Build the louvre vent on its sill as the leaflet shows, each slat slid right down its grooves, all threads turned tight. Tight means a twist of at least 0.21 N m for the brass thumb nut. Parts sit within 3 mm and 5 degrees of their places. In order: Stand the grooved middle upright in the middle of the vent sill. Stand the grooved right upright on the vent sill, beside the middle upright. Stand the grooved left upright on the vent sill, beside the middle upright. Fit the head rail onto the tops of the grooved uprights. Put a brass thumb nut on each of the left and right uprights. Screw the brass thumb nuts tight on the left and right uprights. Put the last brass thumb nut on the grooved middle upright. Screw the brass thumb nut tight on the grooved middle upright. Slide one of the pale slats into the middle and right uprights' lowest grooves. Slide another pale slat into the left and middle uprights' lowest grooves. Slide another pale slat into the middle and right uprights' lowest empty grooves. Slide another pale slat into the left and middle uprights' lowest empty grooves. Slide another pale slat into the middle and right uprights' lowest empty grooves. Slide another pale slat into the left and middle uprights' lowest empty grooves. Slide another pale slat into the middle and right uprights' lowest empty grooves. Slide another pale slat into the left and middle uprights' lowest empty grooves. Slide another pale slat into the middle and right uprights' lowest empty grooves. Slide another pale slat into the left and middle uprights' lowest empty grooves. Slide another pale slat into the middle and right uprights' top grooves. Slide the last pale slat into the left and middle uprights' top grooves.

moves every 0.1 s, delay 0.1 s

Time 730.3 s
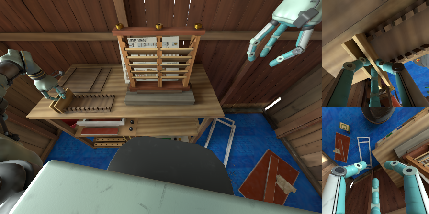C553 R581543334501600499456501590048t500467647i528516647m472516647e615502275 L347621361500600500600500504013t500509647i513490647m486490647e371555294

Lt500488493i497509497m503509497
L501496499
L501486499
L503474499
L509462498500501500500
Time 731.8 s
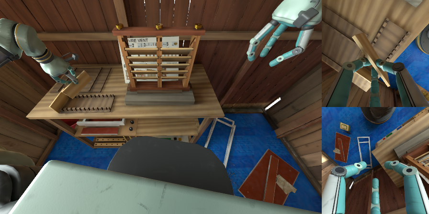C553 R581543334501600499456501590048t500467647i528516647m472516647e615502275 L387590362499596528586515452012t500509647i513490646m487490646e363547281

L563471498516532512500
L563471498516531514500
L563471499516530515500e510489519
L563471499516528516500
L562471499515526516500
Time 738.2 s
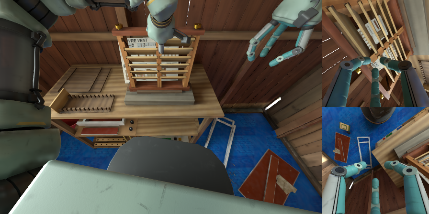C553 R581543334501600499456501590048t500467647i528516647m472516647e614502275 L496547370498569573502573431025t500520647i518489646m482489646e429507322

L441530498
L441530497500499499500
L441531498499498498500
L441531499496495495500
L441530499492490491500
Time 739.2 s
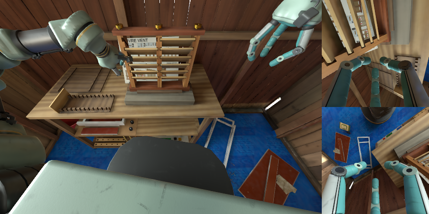C553 R581543334501600500456501590048t500467647i528516647m472516647e614502275 L443576369498582557537554424025t500520647i518489646m482489646e383533307

L442529500482471484500
L442530500481470486500
L442530500481470487500
L442530500482469489500
L442529500483469491500
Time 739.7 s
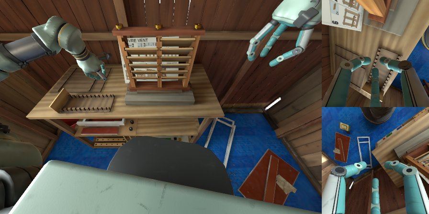C553 R581543334501600500456501590048t500467647i528516647m472516647e615502275 L417590369499595531578520440025t500520647i518489646m482489646e373542297

L442529500483470494500
L443529499484473496500
L444529499486476498500
L448527499488479499500
L458521499492485500500
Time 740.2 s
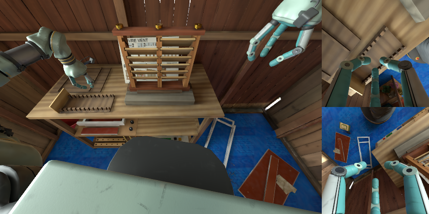C553 R581543334501600500456501590048t500467647i528516647m472516647e615502275 L391604368500600506597501476025t500520647i518489646m482489646e372546296

L470515499495491500500
L484507499498496500500
L493502499
hold
hold
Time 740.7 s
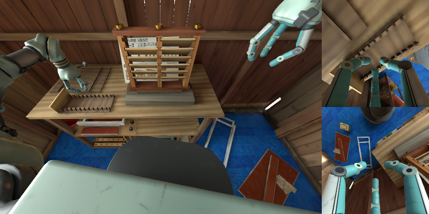C553 R581543334501600500456501590048t500467647i528516647m472516647e615502275 L381610368501600500599499488025t500520647i518489646m482489646e373548298

hold
hold
hold
L502497499
L503497499
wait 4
B504507508
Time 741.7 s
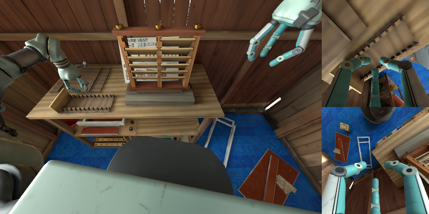C553 R581543334501600499456501590048t500467647i528516647m472516647e615502275 L381610368500600500599500487025t500520647i518489646m482489646e373548298

B512520523
B520534540
B524542549
B524542549
B520535541
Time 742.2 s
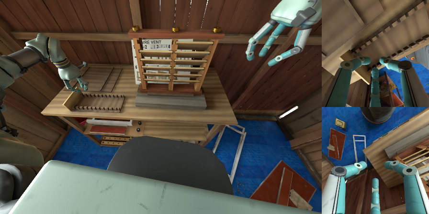C552 R581544335500600500456500590048t500467647i528516647m472516647e608502281 L380609369499600500599501488025t500520647i518489646m482489646e368548299

L504493494 B512521525
hold
hold
hold
hold
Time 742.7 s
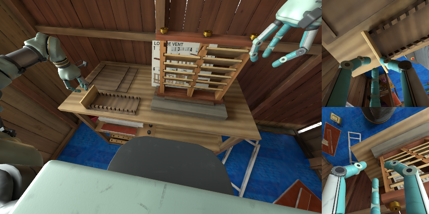C553 R583543333501600499456501590048t500468647i528516647m472516647e618502272 L383610367501600500599499487025t500520647i518489646m482489646e375547296

hold
hold
hold
hold
hold
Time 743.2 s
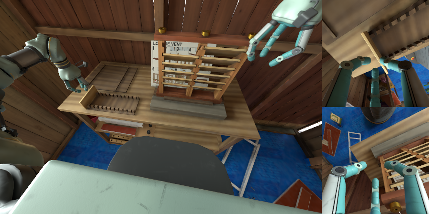C553 R581543334501600499456501590048t500468647i528516647m472516647e615502274 L382610368500600500599499487025t500520647i518489646m482489646e374548297

hold
hold
hold
L501507499
L502515499
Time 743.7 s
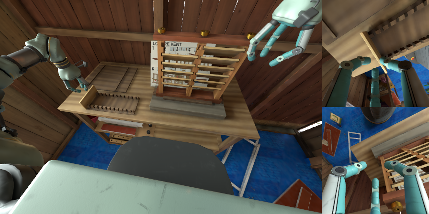C553 R581543334501600499456501590048t500468647i528516647m472516647e615502275 L381610368500600500599500487025t500520647i518489646m482489646e373548298

L503521499500501500500
L503521501
L502519500
L501516499
R501499498 L501509499
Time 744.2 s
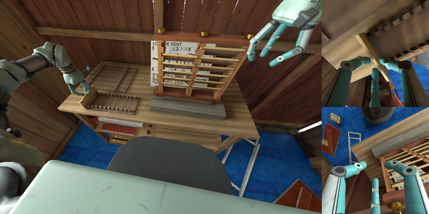C553 R581543334501600500456501590048t500468647i528516647m472516647e615502275 L382617368500600500599500487025t500520647i518489646m482489646e374552299

L501504499
L501499499
hold
hold
Lt500496501i497502500m503502500
hold
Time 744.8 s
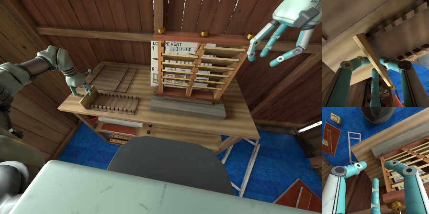C553 R581543334501600500456501590048t500468647i528516647m472516647e615502275 L382621369500600500599500487025t500520647i518489646m482489646e374553299

Lt500496501i497502500m503502500
Lt500495500i498502500m502502500
Lt500494499
Lt500493499i499501500m501501500
Lt500493499i499501500m501501500
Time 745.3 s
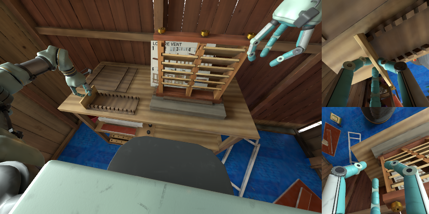C553 R581543334501600499456501590048t500468647i528516647m472516647e615502275 L382621368500600500599500487015t500514648i514492647m486492647e374553299

Lt500493499i498502500m502502500
Lt500491497i497504500m503504499
Lt500489495i497505499m504505498
Lt500488493i497507498m504507497
Lt500489494i497508497m504508497
